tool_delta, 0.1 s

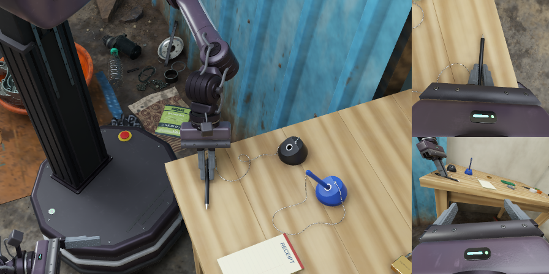R -294 1184 600, 99 7 12, 14 -34 -93, 110. L -60 1206 825, -1 86 -50, -100 0 2, 9. Camera 1223, -4 79 61, 100 5 0

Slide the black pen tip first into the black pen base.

R500500500500500500500 L501500498500500499491
